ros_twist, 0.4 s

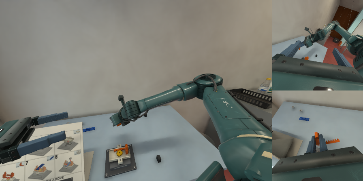R 533 -145 997, 68 16 -71, 23 -97 0, 13. L 400 49 1164, 8 -99 -7, -99 -9 12, 110. Base. Camera 110 -44 1360, 81 -44 -39, -48 -88 0

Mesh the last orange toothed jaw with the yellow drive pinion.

right_twist: {linear: {x: -0.139, y: 0.095, z: -0.013}, angular: {x: 0.00, y: -0.01, z: -0.74}}
right_gripper: {position: 0.000}
left_twist: {linear: {x: 0.000, y: 0.000, z: 0.000}, angular: {x: 0.00, y: 0.00, z: 0.00}}
left_gripper: {position: 0.110}
cmd_vel: {linear: {x: 0.000, y: 0.000}, angular: {z: 0.000}}
